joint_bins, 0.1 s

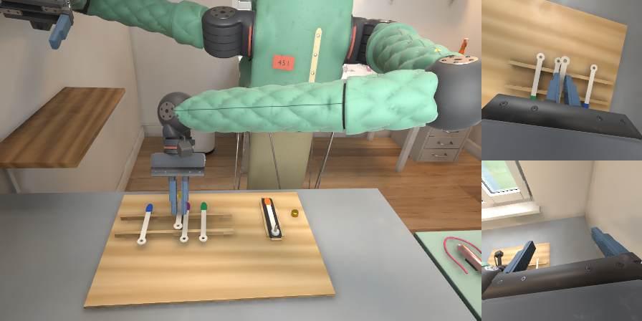R joints 72 108 -54 134 -103 40 26, 586 -543 402, 89 13 -43, 19 -98 10, 110. L joints 94 0 -103 105 -115 90 119, 623 -263 71, 47 8 -88, 18 -98 0, 10. Torso joints 574. Camera 1120 -106 526, -84 -5 -54, -9 99 5

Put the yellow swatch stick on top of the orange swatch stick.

127 129 125 129 125 125 129 255 127 135 125 137 125 128 131 0 133
